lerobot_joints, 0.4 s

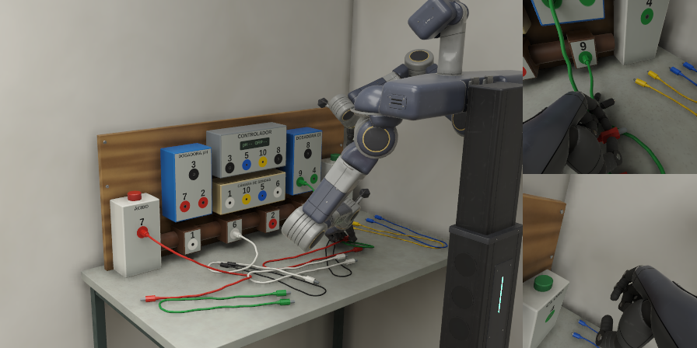R joints 12 112 -112 92 77 -115 158, 506 -183 319, 30 -29 -91, 8 -94 33, 13, tips 17 27 106, 17 67 107, 6 43 74, -10 40 66, -21 39 59. L joints 43 32 -110 92 0 -40 90, 417 -70 20, -3 -56 -83, -100 5 0, 3, tips 18 -33 107, 18 -59 109, 6 -45 63, -10 -42 57, -22 -41 51. Torso joints 644. Base. Camera -933 1378 769, 75 -60 -26, -62 -78 1
{"right_j1.pos": 12.1, "right_j2.pos": 111.9, "right_j3.pos": -112.3, "right_j4.pos": 92.1, "right_j5.pos": 76.6, "right_j6.pos": -115.3, "right_j7.pos": 157.8, "right_grip.pos": 13, "right_thumb_x.pos": 17.3, "right_thumb_y.pos": 27.5, "right_thumb_z.pos": 106.5, "right_index_x.pos": 17.3, "right_index_y.pos": 66.9, "right_index_z.pos": 107.4, "right_middle_x.pos": 5.9, "right_middle_y.pos": 43.4, "right_middle_z.pos": 74.4, "right_ring_x.pos": -9.9, "right_ring_y.pos": 40.3, "right_ring_z.pos": 66.5, "right_little_x.pos": -21.4, "right_little_y.pos": 39.2, "right_little_z.pos": 59.3, "left_j1.pos": 43.3, "left_j2.pos": 32.5, "left_j3.pos": -110.1, "left_j4.pos": 91.8, "left_j5.pos": -0.1, "left_j6.pos": -39.5, "left_j7.pos": 90.4, "left_grip.pos": 3, "left_thumb_x.pos": 18.5, "left_thumb_y.pos": -33.4, "left_thumb_z.pos": 107.1, "left_index_x.pos": 18.4, "left_index_y.pos": -59.0, "left_index_z.pos": 108.6, "left_middle_x.pos": 6.3, "left_middle_y.pos": -44.6, "left_middle_z.pos": 63.0, "left_ring_x.pos": -9.9, "left_ring_y.pos": -41.5, "left_ring_z.pos": 56.6, "left_little_x.pos": -21.6, "left_little_y.pos": -41.3, "left_little_z.pos": 51.4, "t1.pos": 644.2, "forward.pos": 0.0, "left.pos": 0.0, "turn_left.pos": 0.0}

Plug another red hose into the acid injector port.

{"right_j1.pos": 12.0, "right_j2.pos": 111.9, "right_j3.pos": -112.3, "right_j4.pos": 92.1, "right_j5.pos": 76.6, "right_j6.pos": -115.4, "right_j7.pos": 157.8, "right_grip.pos": 14, "right_thumb_x.pos": 17.3, "right_thumb_y.pos": 27.4, "right_thumb_z.pos": 106.5, "right_index_x.pos": 17.3, "right_index_y.pos": 66.6, "right_index_z.pos": 107.3, "right_middle_x.pos": 5.9, "right_middle_y.pos": 43.6, "right_middle_z.pos": 75.3, "right_ring_x.pos": -10.0, "right_ring_y.pos": 40.2, "right_ring_z.pos": 65.8, "right_little_x.pos": -21.1, "right_little_y.pos": 39.2, "right_little_z.pos": 59.4, "left_j1.pos": 48.0, "left_j2.pos": 35.3, "left_j3.pos": -113.4, "left_j4.pos": 95.6, "left_j5.pos": 2.2, "left_j6.pos": -39.8, "left_j7.pos": 89.7, "left_grip.pos": 0, "left_thumb_x.pos": 19.3, "left_thumb_y.pos": -49.2, "left_thumb_z.pos": 97.2, "left_index_x.pos": 21.5, "left_index_y.pos": -42.7, "left_index_z.pos": 98.7, "left_middle_x.pos": 6.3, "left_middle_y.pos": -44.5, "left_middle_z.pos": 63.0, "left_ring_x.pos": -10.2, "left_ring_y.pos": -42.8, "left_ring_z.pos": 55.9, "left_little_x.pos": -21.1, "left_little_y.pos": -40.8, "left_little_z.pos": 51.9, "t1.pos": 644.2, "forward.pos": 0.0, "left.pos": 0.0, "turn_left.pos": 0.0}
